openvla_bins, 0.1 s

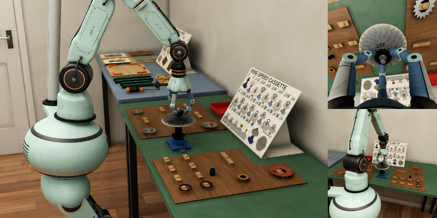R 61 7 1672, 1 94 34, 43 -31 85, 38, tips 0 -26 147, 25 14 147, -23 14 146. Base. Camera 718, -1 -94 -33

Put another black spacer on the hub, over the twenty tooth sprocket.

128 129 128 128 128 128 42 128 126 129 130 129 129 126 129 129 128 128 128
